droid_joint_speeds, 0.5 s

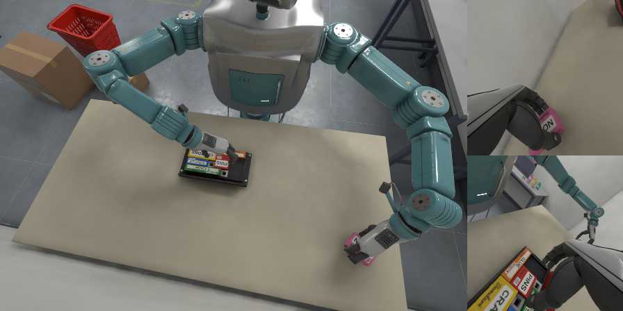R joints 108 42 -92 107 113 -58 -32, 466 -76 96, 1 0 -100, -1 100 0, 65, tips 15 6 125, 21 86 125, 4 87 125. L joints 95 52 -80 63 102 -60 -32, 652 367 58, 0 0 -100, -80 61 0, 46, tips 15 -17 124, 21 -78 126, 4 -78 125. Torso joints 223. Base. Camera 745 48 745, -41 -11 -91, -18 98 -4

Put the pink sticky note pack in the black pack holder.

[0.10, 0.57, 0.13, 0.38, 0.20, -0.24, -0.12, 0.32, 0.000, 0.000, 0.000, 0.000, 0.000, 0.000, 0.000, 0.000, 0.000, 0.21, 0.12, -0.20, 0.84, -0.81, 0.01, 1.71, 0.67, 0.000, 0.000, 0.000, 0.000, 0.000, 0.000, 0.000, 0.000, 0.000, 0.000, 0.000, 0.000, 0.000]
